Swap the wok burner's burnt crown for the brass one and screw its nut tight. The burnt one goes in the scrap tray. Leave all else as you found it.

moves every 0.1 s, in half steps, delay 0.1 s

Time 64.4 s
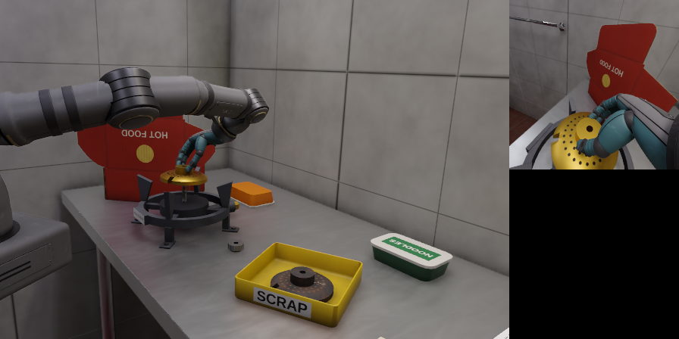C514 R464560490453583469445500583035t513514604i518562605m504562605e452516424

R498504499506494494500
R498506499508496495500
R498510499505496496500
R498516499
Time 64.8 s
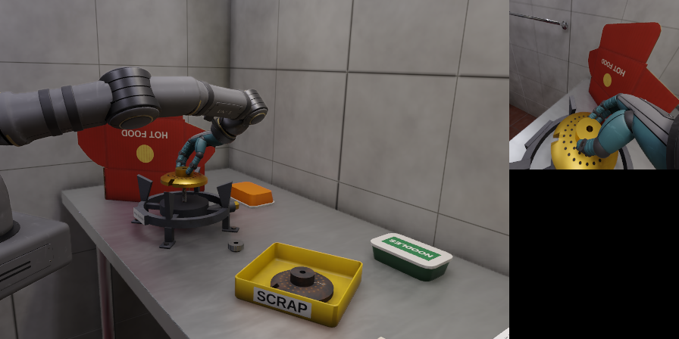C514 R464562490456585470443499582035t513514604i518562605m504562605e453516423

R500524500
R500532500
R500540500t502523495m500491497
R500544500
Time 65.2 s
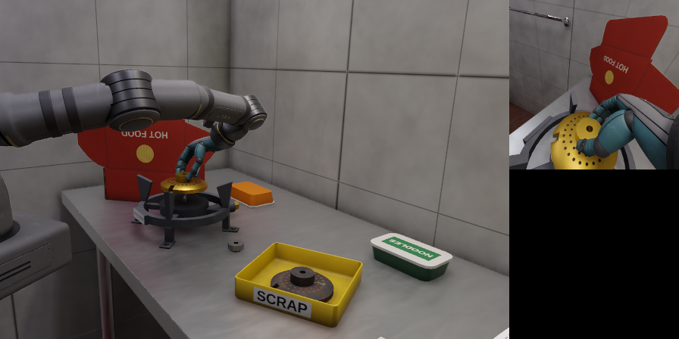C514 R464567490457585471442499582035t513514604i518562605m504562605e453518424

R500542500
R500536500
R500522500
hold
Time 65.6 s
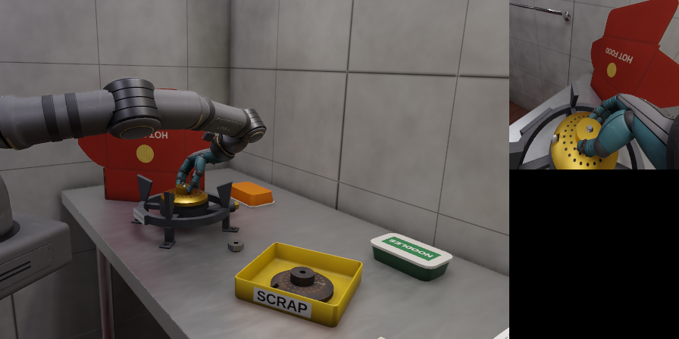C514 R464574490457585471442499582035t512514605i518562605m503562605e453521424

hold
hold
R498502499t502512499i500493499m501496499
Rt499500500i500500501m500500501
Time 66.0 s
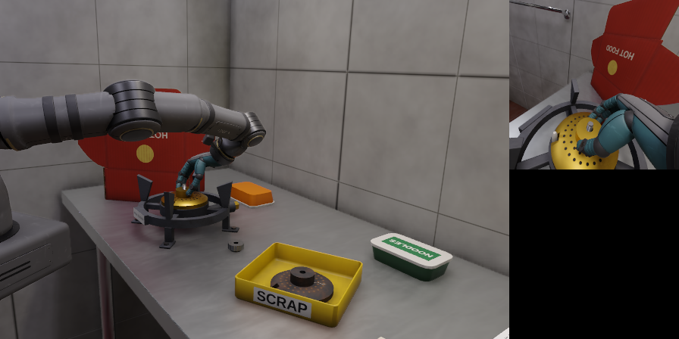C514 R464575490457585471442499582036t513514605i518562605m503562605e453521424

Rt500499500i500501500m500501500
R501498498t500499500i500501500m500502500
R501496498t500499500i500502500m500502500
R500490500t500498500i500503500m500503500
R500472500t500493500i500509500m500508500
R501450498501502498500t500494500i500507500
